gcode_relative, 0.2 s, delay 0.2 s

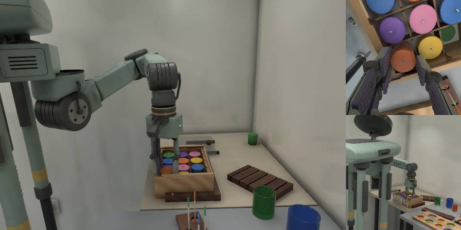R 473 -142 80, 0 0 -100, 77 -64 0, 37. Base. Camera 299 -712 386, 32 91 -26, 94 -34 -4

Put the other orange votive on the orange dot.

G91 G1 X0.2 Y-0.4 Z-0.6 A-0.1 B0.0 C-0.5 S52.0
